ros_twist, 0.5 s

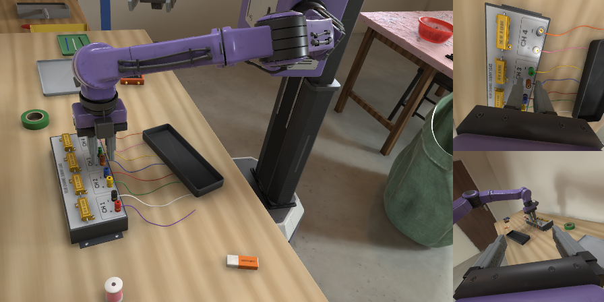R 445 -47 225, 32 94 -7, 93 -33 -15, 94. L 599 397 68, 0 0 -100, -98 -17 0, 24. Camera 605 1040 630, -32 -71 -63, -95 28 16

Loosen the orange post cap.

right_twist: {linear: {x: 0.000, y: 0.000, z: 0.000}, angular: {x: 0.00, y: 0.00, z: 0.00}}
right_gripper: {position: 0.094}
left_twist: {linear: {x: 0.000, y: 0.000, z: 0.000}, angular: {x: 0.00, y: 0.00, z: -0.01}}
left_gripper: {position: 0.024}
